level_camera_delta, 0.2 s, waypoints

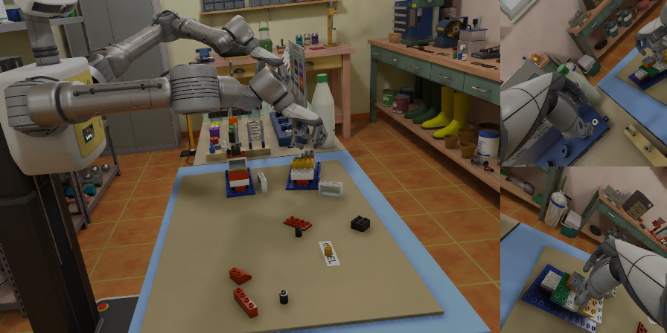R 137 425 1162, 0 100 0, 98 0 -21, 15, tips 16 28 123, 18 72 124, 7 48 67, -11 46 60. L 51 292 1446, 0 100 0, -99 0 17, 44, tips 14 -21 134, 26 -81 135, 7 -81 135, -11 -44 71. Base. Camera 520, -4 37 93, 100 9 0

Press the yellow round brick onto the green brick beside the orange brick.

R499489500500500500509t499493500i499508500m500500507r501499506 L500500500500500500499t500501500i500499500r500500499 B500500500
